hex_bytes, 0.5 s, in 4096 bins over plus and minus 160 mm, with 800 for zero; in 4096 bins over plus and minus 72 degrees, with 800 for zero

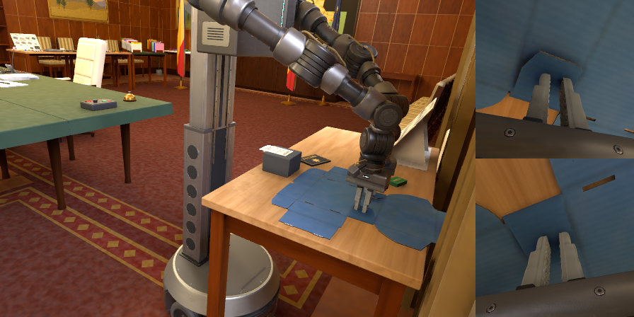R 405 446 861, 0 100 0, -77 0 64, 13. L 485 446 988, 0 100 0, -91 0 41, 13. Base. Camera 469, 2 35 94, 100 -7 0

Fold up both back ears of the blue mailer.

8B37E85F07FF7FD7E8E1E7517E05EC7FC800817E0E800800800
